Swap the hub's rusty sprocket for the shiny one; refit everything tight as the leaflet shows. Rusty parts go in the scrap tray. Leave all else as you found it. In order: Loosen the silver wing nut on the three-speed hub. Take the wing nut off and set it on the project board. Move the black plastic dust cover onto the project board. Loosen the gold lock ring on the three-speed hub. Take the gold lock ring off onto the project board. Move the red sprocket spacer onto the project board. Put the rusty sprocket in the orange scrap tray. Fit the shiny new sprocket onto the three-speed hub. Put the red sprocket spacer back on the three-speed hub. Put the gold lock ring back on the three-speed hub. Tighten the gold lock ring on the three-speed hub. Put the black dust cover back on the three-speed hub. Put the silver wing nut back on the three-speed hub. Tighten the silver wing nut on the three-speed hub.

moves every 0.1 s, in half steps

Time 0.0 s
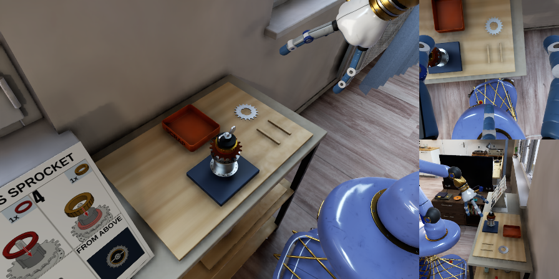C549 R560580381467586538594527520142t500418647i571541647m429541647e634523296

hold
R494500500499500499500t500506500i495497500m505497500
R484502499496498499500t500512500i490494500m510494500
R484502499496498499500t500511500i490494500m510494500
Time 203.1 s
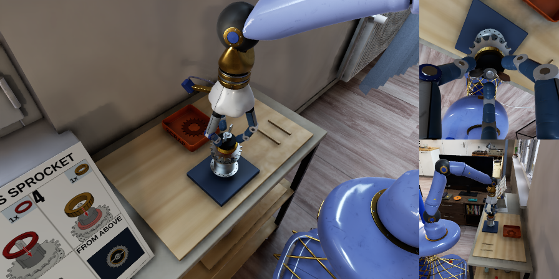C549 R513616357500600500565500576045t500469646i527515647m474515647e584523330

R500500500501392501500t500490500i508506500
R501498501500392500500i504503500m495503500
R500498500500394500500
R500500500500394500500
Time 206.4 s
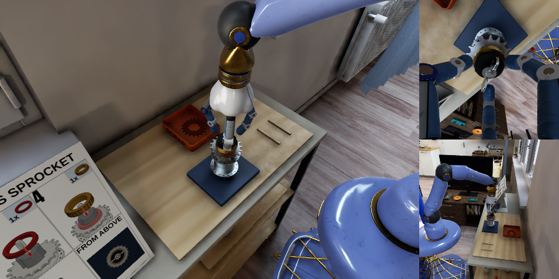C549 R513615357500600500583500444048t500468646i527516647m473515647e589525347

R500500500500506500500t500504500i495498500m505498500
R500500500500504500500t500504500i495498500m505498500
R500500500500504500500t500504500i495498500m504498500
R500500500500506500500t500504500i496497500m504497500
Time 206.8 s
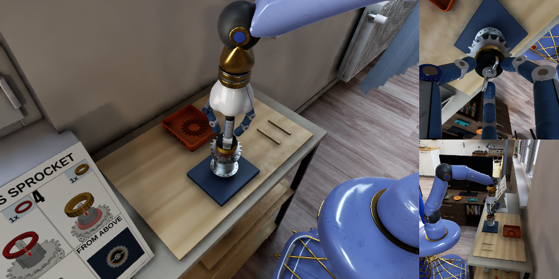C549 R513615357500600500581500441037t500473646i522513647m478514647e589525346

R500500500500510500500t500504500i496497500m504497500
R500500500500514500500t500504501i496497500m505496500
R500500500500522500500t500504500i495497500m505496499
R499500501500556500500t500505500i495497500m506495499
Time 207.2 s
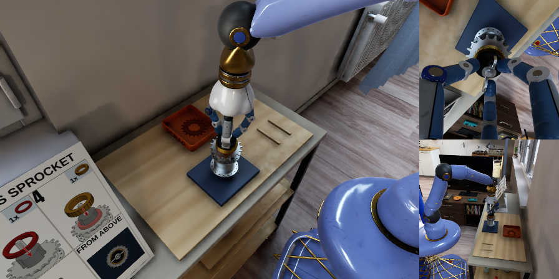C549 R513615357500600500574500432027t500478647i517510647m481513647e589525346

R499500501500590500500t500505500i495497500m505495499
R499500501499604499500t500505500i495497500m505495499
R500500503499608499500t500505500i499500499m505495499
R500500503500608500500t500501500m505495499
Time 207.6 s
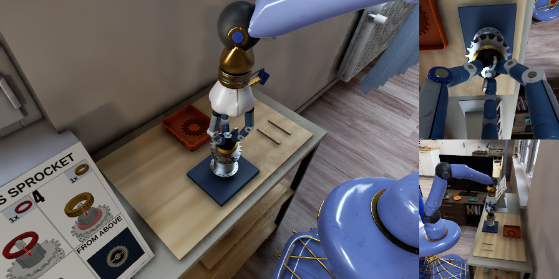C549 R513616357500600500509500400019t500483647i514508648m485511648e588524342

R500500500500608500500i500500499m505494499
R500500500499608499500m506494499
R501500501499608499500m506494499
R501500501499608499500m506493499
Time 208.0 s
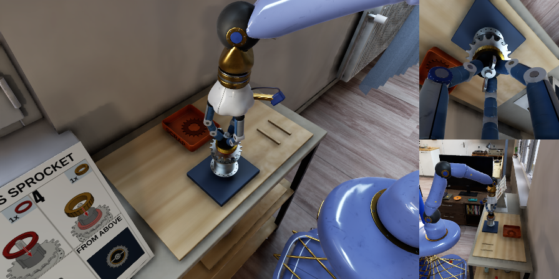C549 R513616357500600500434500425017t500482647i515509647m489510648e587524339

R501500501499608499500t500500499m507493498
R501500501499608499500t500505498i496497498m506493496
R503500500500608500500t500509497i492495496m509490493
R504500498500608500500t500511496i489493494m512488491
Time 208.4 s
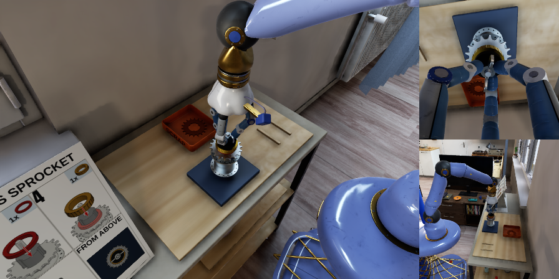C549 R513616357500600500400500498015t500483647i513508646m491510648e586524336

R503500497497608500500
R501500499497608500500m511487491
R501500499499608499500i491494495
R500500497499608499500
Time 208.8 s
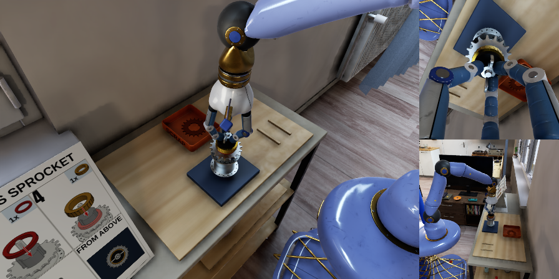C549 R513616357500600500430500572014t500484647i512508646m491510648e586523334

R500500497499608499500
R501500496500608500500
R500500497500608500500
R498500496499608501500
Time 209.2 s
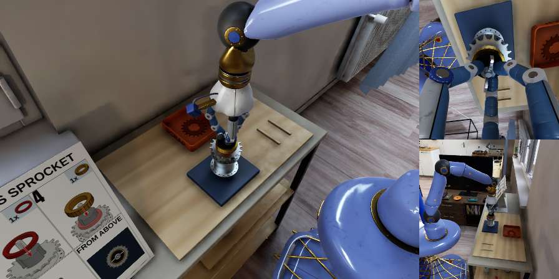C549 R514616357500600500505500600014t500484647i512508646m491510648e585523332

R498500496499608501500m510486492
R498500496500608500500
R497500497499608499500
R497500497497608500500
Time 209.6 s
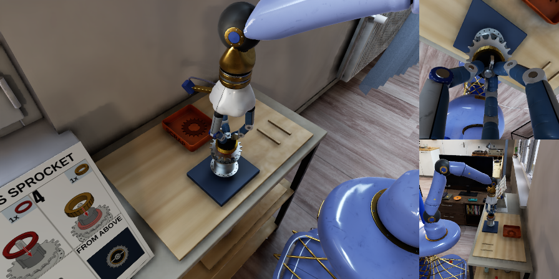C549 R514616357500600500576500565014t500484647i512508646m491510648e584523330

R497500497499600501500t500507497i494495497m509491495
R496500499500560500500t500502499i498498499m503496498
Rt500499500i501500500m499500500
R496500499500494500500t500498500i501501500
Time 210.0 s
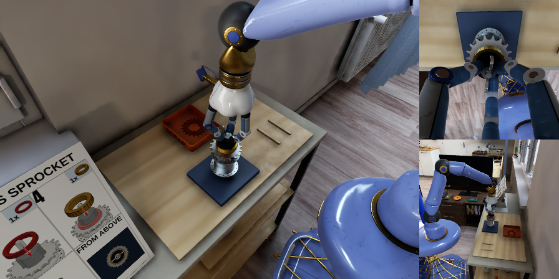C549 R514616357500600500597500523016t500483647i513509646m490512648e584523329

R499500499501484501500t500498500i501501500m498499500
R499500499501474501500t500497500i502500500m498500500
R499500499500462500500t500495500i505502500m493501499
R497500500500434500500t500490500i512505500m485504498
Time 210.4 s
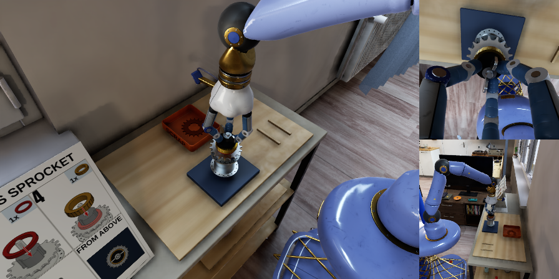C549 R513616357500600500591500541022t500479647i516510646m487513648e584523329

R500500500500406500500t500486500i515508500m480506498
R500498500501396501500t500484500i516508500m483507499
R500498500501394501500t500490500m490504500e508500515
R500500500501392501500i507503500
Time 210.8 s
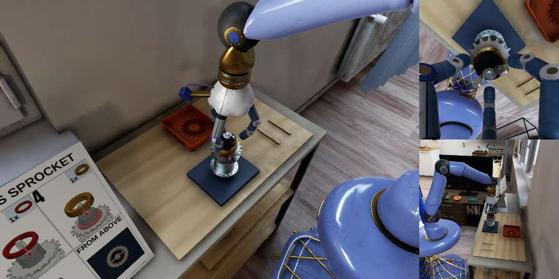C549 R513616357500600500539500592059t500462647i532519646m468519646e585523331

R501500501500392500500i501501500
R500500500500392500500i499500500
R500500500501394501500
R500500500501394501500
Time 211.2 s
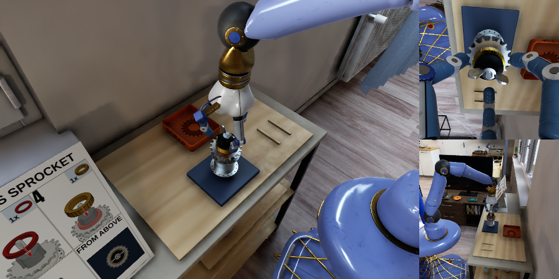C549 R513616357500600500460500592061t500461647i534520646m467519646e586523333

R500498500501392499500
R500500500501392499500
R500500500501394501500
R501500501501394501500
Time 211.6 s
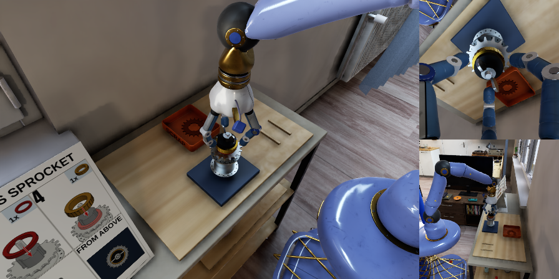C549 R513616357500600500406500534061t500461647i533520646m467519646e586523335

R500498500500394500500
R500500500500392500500
R500500500501392501500
R500500500503394500500
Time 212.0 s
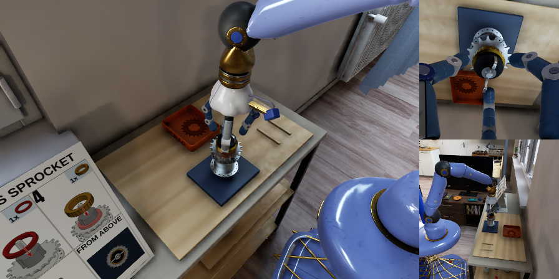C549 R513616357499600500411499454061t500461647i533520646m467519646e587524338

R500500500501394499500
R500500500500392500500
R501498499501392501500
R501498499501394501500
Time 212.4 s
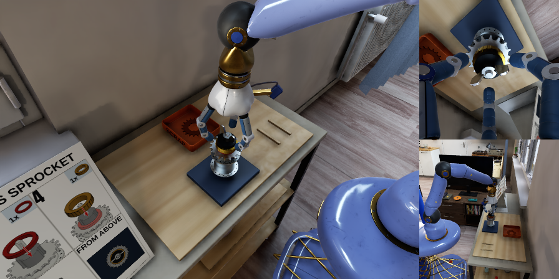C549 R513616357500600500472500404061t500461647i533520646m467519646e588524340

R501500501501394501500
R500500503500394500500
R500500500500394500500e505506524
R500500500501392501500
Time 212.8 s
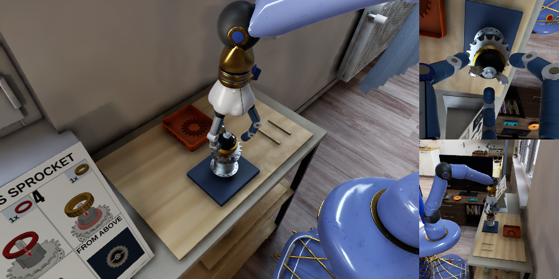C549 R513616357500600499550499413061t500461647i533520646m467519646e589525344

R500500500501400501500
R501500499501438501500
R500500500
R500498500500498500500
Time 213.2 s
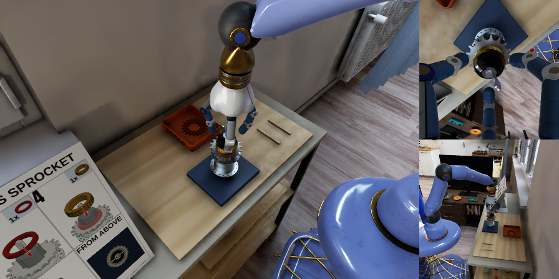C549 R513616357500600500585500447061t500461647i533520646m467519646e590525346

hold
hold
R500500500500502500500t500504499i498498500m502499500
R500500500500504500500t500506499i496497500m504498500
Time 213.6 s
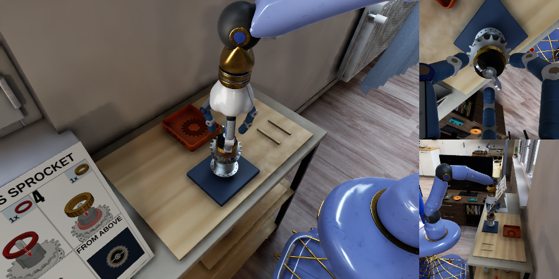C549 R513616357500600500584500446060t500462647i533519646m467519646e589526346

R500500500500506500500t500505500
Rt500504500i496498500m504498500
R500500500500504500500t500504500i496498500m504498500
R500500500500506500500t500505500i496498500m504498500
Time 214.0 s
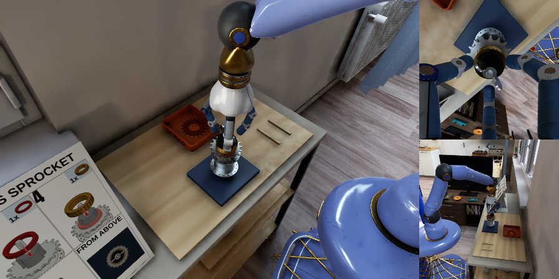C549 R513616357500600500582500443048t500469646i528516646m472516646e589525346

Rt500504500i496498500m504498500
R500498500500504500500t500504500i496498500m503498500
R500498500500506500500t500504500i496498500m503498500
R500500500500510500500t500504500i496498500m503498500
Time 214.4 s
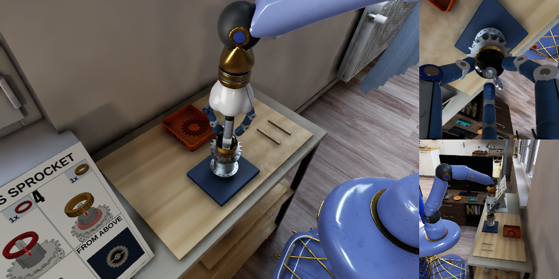C549 R513616357500600500580500440038t500474646i523514646m476514646e589525346

R500500500500514500500t500504500i496498500m503498500
R503500500500522500500t500505500i496498500m503498500
R503500500500556500500t500505500i496497500m503498500
R501500501499590499500t500506499i496497500m504498500
